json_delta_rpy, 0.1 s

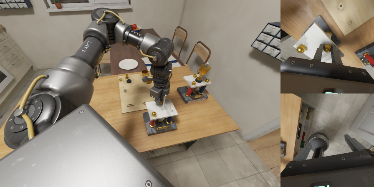R 527 -352 265, 0 0 -100, 0 -100 0, 110. L 462 211 160, 0 -12 -99, 100 -2 0, 27. Base. Head 41 48. Camera 110 51 637, 51 44 -74, 65 -76 0

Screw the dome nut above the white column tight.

{"left": {"position": {"x": -0.4, "y": -0.3, "z": 0.5}, "rotation": {"roll": 0.0, "pitch": 0.0, "yaw": 0.9}}}
